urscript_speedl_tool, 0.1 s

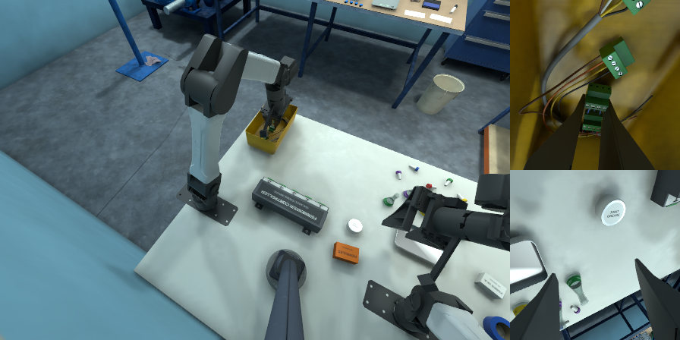R 352 525 152, -21 85 49, -87 -39 30, 75. L 68 607 571, 15 95 26, -88 1 47, 19. Camera 631, 0 85 53, 100 0 0

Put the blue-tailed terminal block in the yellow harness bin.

speedl(in_tool([0.000, 0.000, 0.000, 0.00, 0.00, 0.00]), a=5) # right
rq_move(0) # right
speedl(in_tool([0.005, 0.001, 0.009, 0.00, 0.03, 0.00]), a=5) # left
rq_move(153) # left
